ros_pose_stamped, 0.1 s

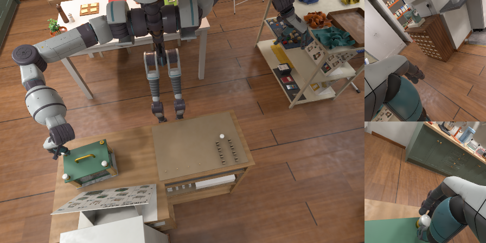R 656 -570 185, -1 0 -100, -34 -94 0, 25, tips 21 35 153, 34 80 155, 9 80 155. L 267 740 409, 0 1 -100, -38 -92 -1, 119, tips 22 14 152, 30 -130 154, 6 -130 154. Base. Camera 1173 58 1210, -52 3 -86, 12 99 -4
right_pose: {position: {x: 0.6559, y: -0.5703, z: 0.1848}, orientation: {x: -0.985, y: 0.174, z: 0.007, w: 0.001}}
right_gripper: {position: 0.0248}
right_thumb: {thumb_x: 0.0213, thumb_y: 0.0346, thumb_z: 0.1532}
right_index: {index_x: 0.0339, index_y: 0.0796, index_z: 0.1553}
right_middle: {middle_x: 0.0094, middle_y: 0.0800, middle_z: 0.1546}
left_pose: {position: {x: 0.2675, y: 0.7396, z: 0.4088}, orientation: {x: -0.981, y: 0.194, z: 0.003, w: 0.005}}
left_gripper: {position: 0.1190}
left_thumb: {thumb_x: 0.0215, thumb_y: 0.0136, thumb_z: 0.1519}
left_index: {index_x: 0.0299, index_y: -0.1296, index_z: 0.1536}
left_middle: {middle_x: 0.0058, middle_y: -0.1301, middle_z: 0.1545}
base: {forward: 0.0000, left: 0.0000, turn_left: 0.000}

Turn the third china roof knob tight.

right_pose: {position: {x: 0.6551, y: -0.5706, z: 0.1855}, orientation: {x: -0.999, y: -0.052, z: 0.005, w: 0.004}}
right_gripper: {position: 0.0349}
right_thumb: {thumb_x: 0.0214, thumb_y: 0.0299, thumb_z: 0.1532}
right_index: {index_x: 0.0339, index_y: 0.0852, index_z: 0.1548}
right_middle: {middle_x: 0.0085, middle_y: 0.0857, middle_z: 0.1541}
left_pose: {position: {x: 0.2671, y: 0.7394, z: 0.4094}, orientation: {x: -0.981, y: 0.194, z: 0.003, w: 0.005}}
